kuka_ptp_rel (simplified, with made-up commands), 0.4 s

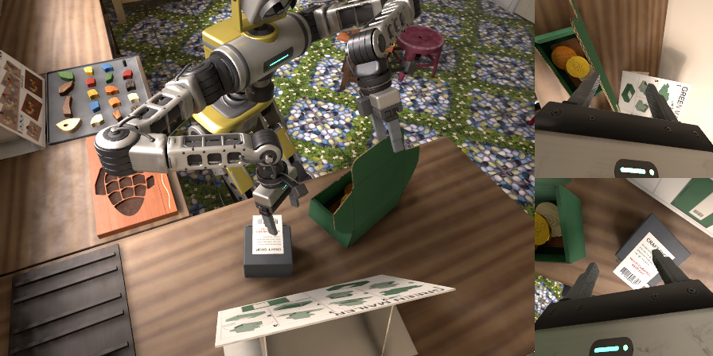R joints 114 73 -112 127 86 -76 44, 394 -279 138, 26 4 -97, 17 -99 1, 89. L joints 118 5 -92 83 -93 86 -46, 498 -57 310, 53 -4 -85, 69 -56 46, 76. Torso joints 283. Base. Camera 703 -662 867, -44 46 -77, 72 70 0

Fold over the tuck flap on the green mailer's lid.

R: PTP_REL {A1 -0.01, A2 -0.03, A3 0.00, A4 -0.07, A5 0.03, A6 0.01, A7 -0.04}
L: PTP_REL {A1 -0.49, A2 0.74, A3 0.27, A4 3.75, A5 1.65, A6 1.23, A7 2.84}
L: GRIP(76.2)
